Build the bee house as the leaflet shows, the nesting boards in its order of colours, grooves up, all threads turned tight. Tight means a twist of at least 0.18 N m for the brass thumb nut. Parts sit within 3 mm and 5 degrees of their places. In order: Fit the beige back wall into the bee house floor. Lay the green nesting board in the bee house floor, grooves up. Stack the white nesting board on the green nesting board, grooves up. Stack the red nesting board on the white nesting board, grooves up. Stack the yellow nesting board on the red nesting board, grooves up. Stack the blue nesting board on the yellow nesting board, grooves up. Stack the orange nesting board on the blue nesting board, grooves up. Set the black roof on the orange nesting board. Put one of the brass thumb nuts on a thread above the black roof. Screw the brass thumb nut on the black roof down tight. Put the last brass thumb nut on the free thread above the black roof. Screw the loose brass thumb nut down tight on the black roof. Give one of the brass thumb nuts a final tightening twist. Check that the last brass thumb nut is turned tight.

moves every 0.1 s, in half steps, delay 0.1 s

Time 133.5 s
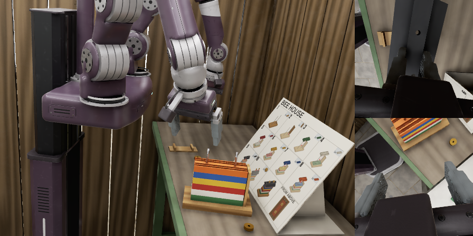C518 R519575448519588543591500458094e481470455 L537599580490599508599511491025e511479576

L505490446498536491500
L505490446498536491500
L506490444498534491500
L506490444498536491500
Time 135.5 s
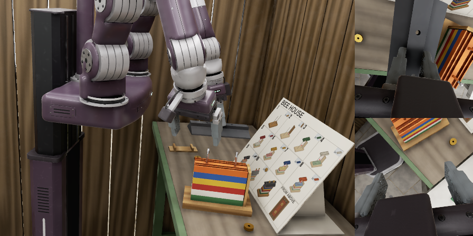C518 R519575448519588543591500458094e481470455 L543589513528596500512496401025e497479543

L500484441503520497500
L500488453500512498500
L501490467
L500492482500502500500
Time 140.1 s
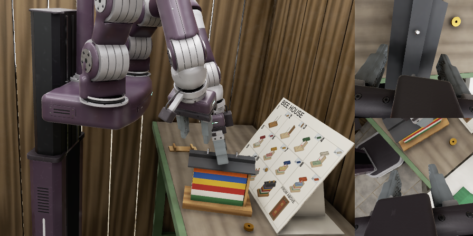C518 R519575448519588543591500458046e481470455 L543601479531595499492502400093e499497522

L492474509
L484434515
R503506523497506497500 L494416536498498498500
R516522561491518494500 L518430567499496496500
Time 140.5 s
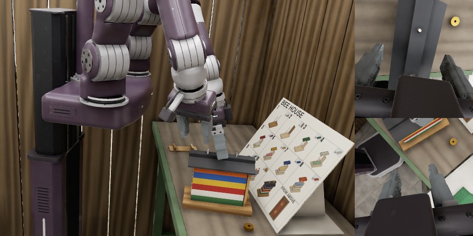C518 R519576448519588543591500458046e481470455 L543597480531595499492502400094e497492525

R521528584485528493500 L538448590499496496500
R521526584481530494500 L548460598498496498500
R517520575478532495500 L552468599501496496500
R512518568478532499500 L553472597501496496500
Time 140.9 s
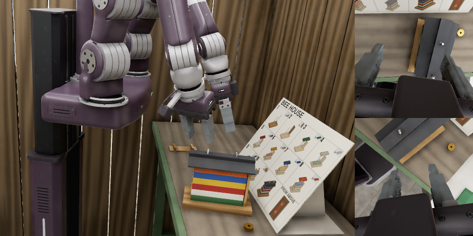C518 R523581463529591529582492444046e482468465 L549582498533594498494499400094e497481539

R507516565479530504500e484506566 L551472597501494496500e505484532
R504512566480528508500 L550472599e512474550
R503508560481524510500 L542478589503496497500
R501506545487518512500 L534482569
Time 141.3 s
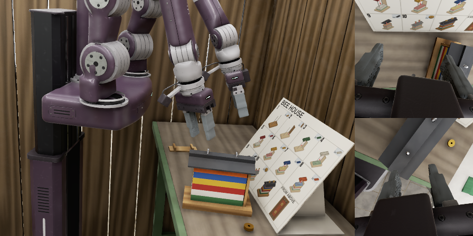C518 R526586476531595506567483428046e480468478 L560577518535594499497499400094e499475550

R501508533492512509500 L528488553503498497500
R500506529494510509500 L523488546501498496500
R495504532493512513500e517506526 L522484550e503492523
R494506546494520517500 L534480571500498498500
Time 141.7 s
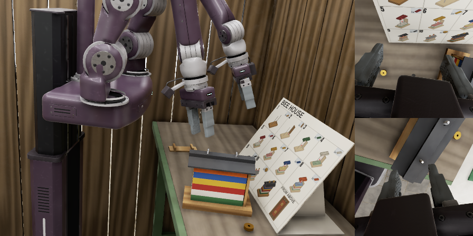C518 R526588484522597494560482422046e489467486 L567574531537593499499500400094e501472556

R487510569495526525500 L544476591501496496500
R491510578498528528500 L548470598501496496500
R494516576501528525500 L548472600501496496500
R491518578504530521500 L548472598
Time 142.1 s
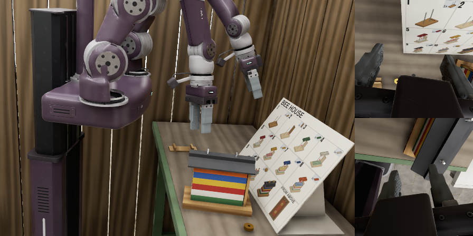C518 R525589496505599487549486414046e494470495 L576569549539592500501500400094e502471565

R491518578509534516500 L547468596501498496500
R495522581510536508500 L543468593
R498526584510538502500 L537470584503498497500
R500530586511538496500 L528478561
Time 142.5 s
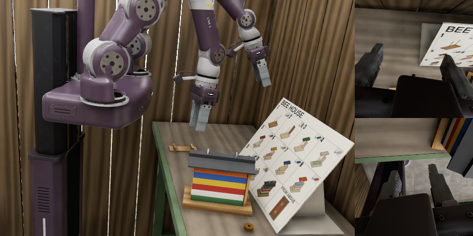C518 R524594514490599491527494404046e500476504 L586563570541591500502499400094e505471574

R504536585510536490500 L516486538
R507544581507534485500 L507492516
R509552582506532483500
R509564580505520487500
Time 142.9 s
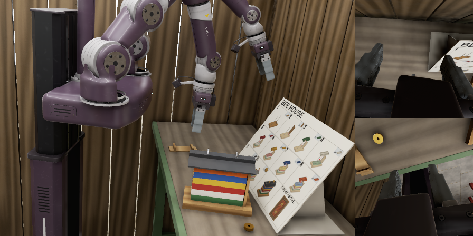C518 R525602533495600498500498400046e503483515 L591560580541591501502500400094e507472577

R511574572503508495500 L498498500
R513582554 L498498500
R509582533
R503560515
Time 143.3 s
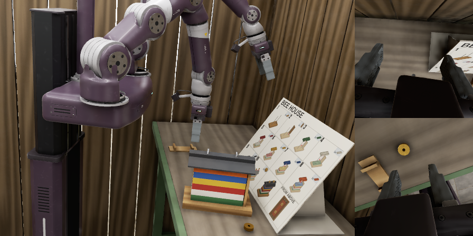C518 R528616547499600499491499400046e507498529 L591560580542591501502500400094e507472577

R502534502
R500514498
R500504498
hold
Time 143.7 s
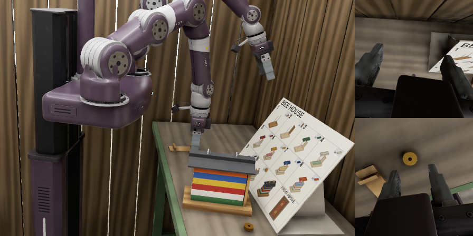C518 R529627550499600499491499400046e510506533 L591560580542591501502500400094e506472577

hold
R498498498
hold
R497498495 L497496495
L495496493
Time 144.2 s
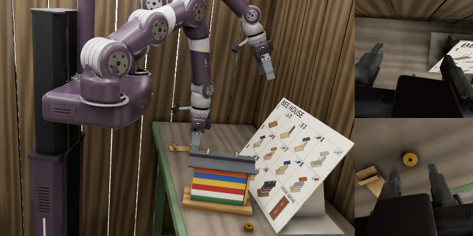C518 R529628550500600500491500400046e510506532 L591560580541591501502500400094e507472577

R499498496
hold
L498498498
hold
R502506500
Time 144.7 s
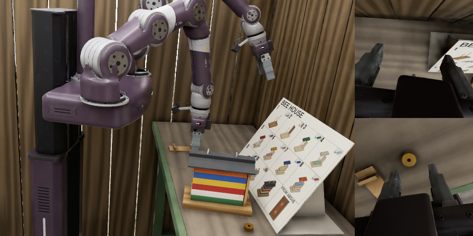C518 R529628550500600500491500400046e510506532 L591560579541591501502500400094e506472577

R513524505500500498500
R519536506
R512540503
R502532500
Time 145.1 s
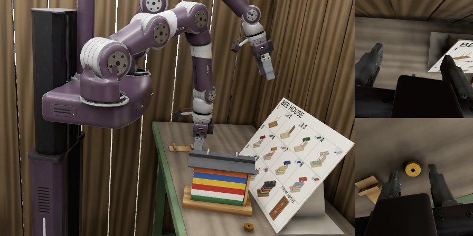C518 R532634551500600500491500400046e512511533 L591560579542591501502500400094e506472577

R496514499
R496502499
hold
hold
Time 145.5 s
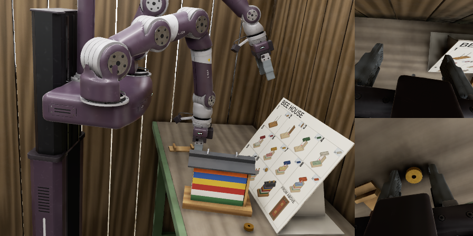C518 R532637551500600500491500400046e513515534 L591560579542591501502500400094e506472577

hold
hold
R500498498
hold
R498498500
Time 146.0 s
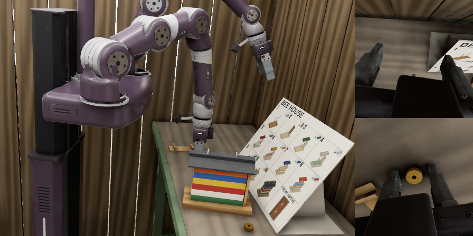C518 R532637551501600500491500400046e513515534 L591560579541591501502500400094e506472577

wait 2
R498498498500500500460
R498498498500500500460
R498498498500500500460
R498498500500500500490
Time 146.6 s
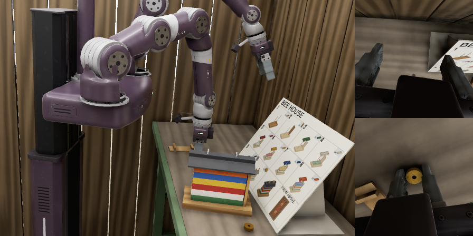C518 R532637551500600500491500400025e513515534 L591560579541591501502500400094e506472577

R498496500500500500490
R499464494500498498490
R503422488500494498500
R505410475500482498500
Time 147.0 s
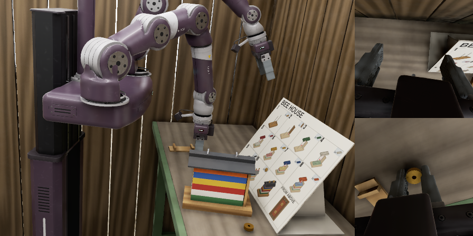C518 R533632551501600500492500400025e512512533 L591560579541591501502500400094e506472577

R509420457499472496500
R513430448499466494500
R514434444499464496500
R514436444501464496500
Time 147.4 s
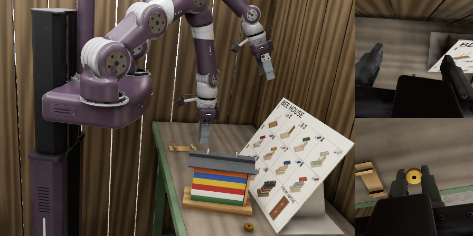C518 R535615542505600502514501401025e509496524 L591560579541591501502500400094e506472577

R513440441501464496500
R509444440500464498500
R507446438502464500500
R505450438502464502500
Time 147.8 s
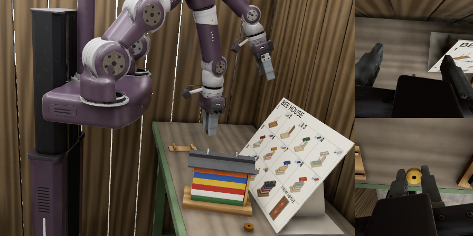C518 R538602529506600505541502409025e506485512 L591560579541591501502500400094e506472577

R503454437502464502500
R502458435500464502500
R498464432497464503500
R495468429495464503500
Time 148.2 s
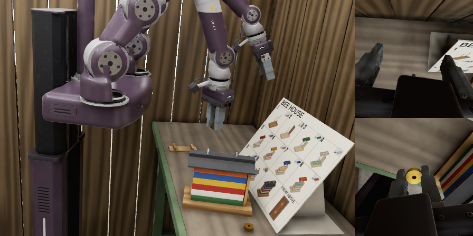C518 R539592516503600508564504423025e503477500 L591560579541591501502500400094e506472577

R493472427493464503500
R490476424494464501500
R487482419492464500500
R483488417492468500500
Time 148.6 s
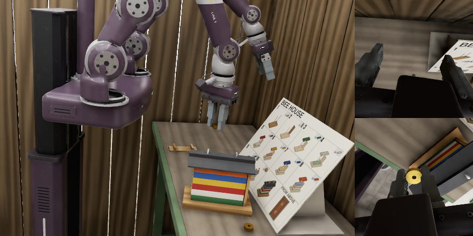C518 R537587500500600505582503443025e499473491 L591560579541591501502500400094e506472577

R483494419492474498500
R480498430494482499500
R481500445496492499500
R486502460
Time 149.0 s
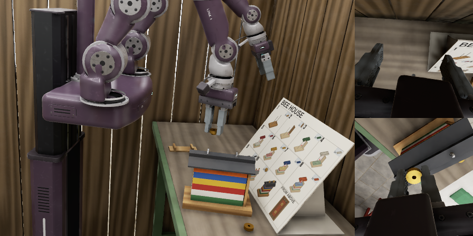C518 R534586484500600502591500458025e496471484 L591560579541591501502500400094e506472577

R491502476
R494500489
R497498495
hold
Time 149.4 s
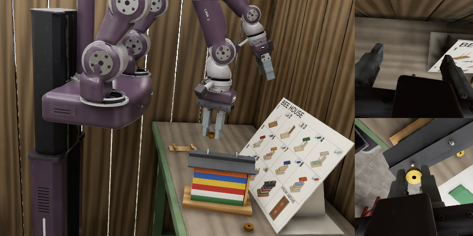C518 R532587480501600501591500458025e495470481 L591560579541591501502500400094e506472577

hold
R494516499
R492530500
R494530499
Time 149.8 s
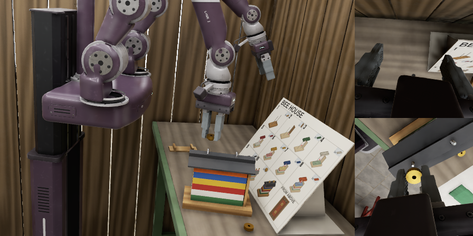C518 R532589480500600501591500458025e497471481 L591560579542591501502500400094e506472577

R494524499
R496518499
R496512501
R498510502
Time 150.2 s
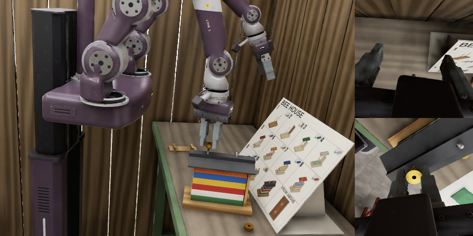C518 R531594479500600501591500458025e501474481 L591560579542591501502500400094e506472577

R498510500
hold
hold
hold
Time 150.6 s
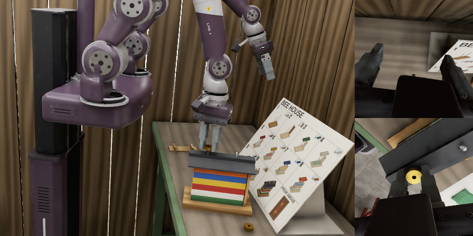C518 R531596480500600501591500458025e503475481 L591560579541591501502500400094e506472577

hold
hold
hold
R498500502
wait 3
R498502500
R498508500500508500500
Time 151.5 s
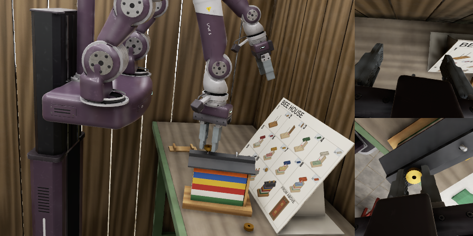C518 R531596480501600501591500458025e503475481 L591560579542591501502500400094e506472577

R498506500500546500500
R498500500500586500500
R498500502500604500500
R498500502500608500500
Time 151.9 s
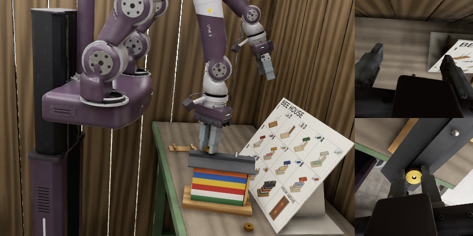C518 R531597480501600500564500423025e504476481 L591560579542591501502500400094e506472577

R498500500502608500500
R498500500502608500500
R498500500500610500500
R498500500500610500500
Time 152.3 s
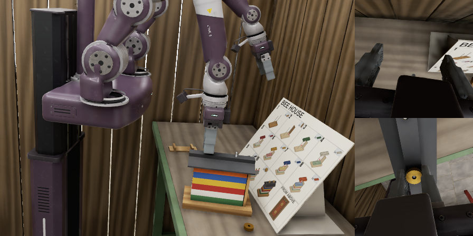C518 R531597480500600500486500401025e504476481 L591560579542591501502500400094e506472577

R498500500502608498500
R498500500502608498500
R498500500502608500500
R498500500502608500500
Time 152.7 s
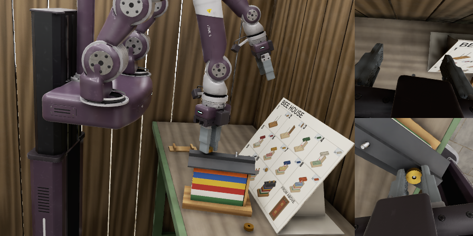C518 R531597480501600500418501443025e504476481 L591560579542591501502500400094e506472577

R496500499500610500500
R496500499500610500500
R496500499500608500500
R496500499502608500500
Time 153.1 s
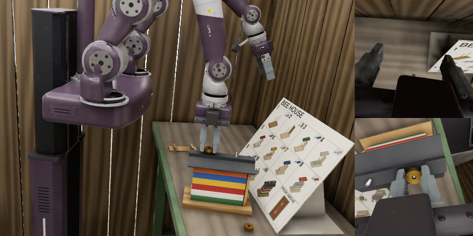C518 R531598480501600500403501523025e504476481 L591560579541591501502500400094e506472577

R496500499502608500500
R496500499500608500500
R496500499500608500500
R496500499502602500500
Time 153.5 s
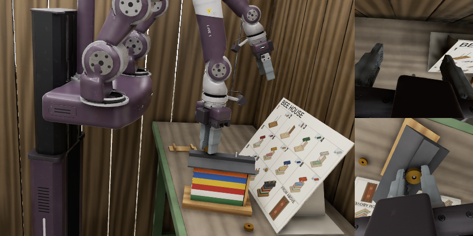C518 R531598480501600500451500587025e503476481 L591560579541591501502500400094e506472577

R496500499502562500500
R496500499500522500500
hold
hold
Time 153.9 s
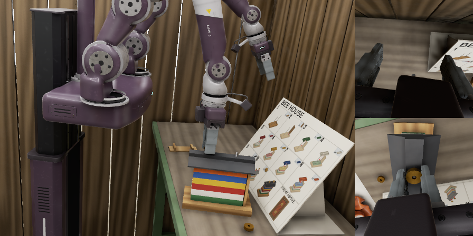C518 R531598480501600500489500599025e503476481 L591560579541591501502500400094e506472577

R496500499500498500510
R496500499500498500508
R498500500
hold
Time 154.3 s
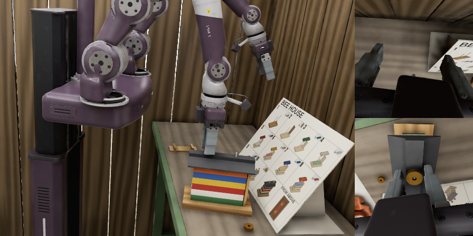C518 R531598480501600500488500599033e503477481 L591560579542591501502500400094e506472577

R500498500500492500500
R498498500500456500500
R498498502500418500500
R498498502500400500500
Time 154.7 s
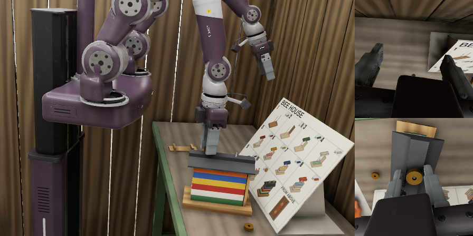C518 R531598480501600500466500594033e503477481 L591560579541591501502500400094e506472577

R498498500498398500500
R498498500498398500500e508498500 Le502502500
R498498500500398500500
R498500500500398500500
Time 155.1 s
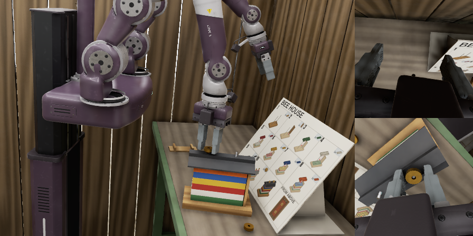C518 R531598480501600500409501542033e504476481 L591560579542591501502500400094e506472577

R498500500500398500500
R498498500500398500500
R498498500498398500500
R498498500498398500500
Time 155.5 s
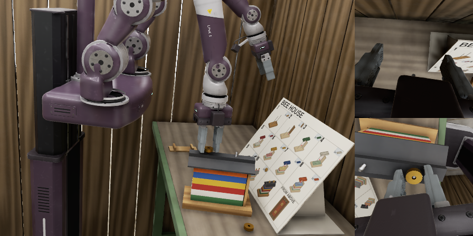C518 R531598480501600500406501466033e504476481 L591560579541591501502500400094e506472577

R498498500500398500500
R498498500500398500500
R498498500500398500500
R498498500498398500500
